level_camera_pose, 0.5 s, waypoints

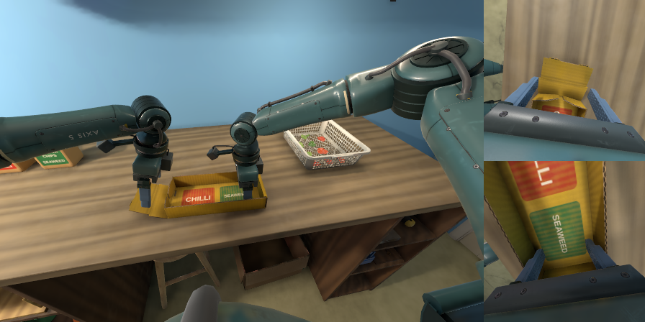R 9 401 369, -1 100 0, -13 0 99, 79. L -239 347 335, -28 96 -2, -12 -1 99, 96. Base. Head -10 38. Camera 416, 0 61 79, 100 0 0
R502600342499600500487500599079 L440587334472596498488499599096 B500500500 E500500

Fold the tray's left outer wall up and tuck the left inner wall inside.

R502600342499600499487501599079 L440587334472596498488499599091
